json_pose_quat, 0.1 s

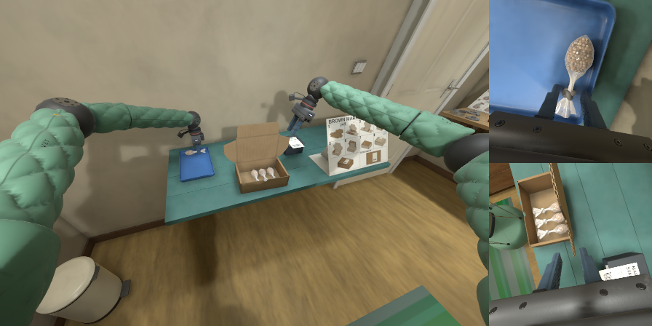R 885 -162 232, -13 39 -91, 95 30 -1, 31. L 969 362 22, 0 0 -100, 94 34 0, 35. Base. Head 4 39. Camera 151 14 616, 77 6 -64, 8 -100 0
{"right": {"position": [0.885, -0.162, 0.232], "rotation": [0.171, -0.580, -0.787, -0.122], "gripper": 0.031}, "left": {"position": [0.969, 0.362, 0.022], "rotation": [0.000, -0.576, -0.817, 0.001], "gripper": 0.035}, "base": [0.000, 0.000, 0.000], "head": [0.076, 0.678]}

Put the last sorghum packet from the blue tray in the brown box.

{"right": {"position": [0.885, -0.162, 0.231]}, "left": {"position": [0.969, 0.362, 0.017]}}
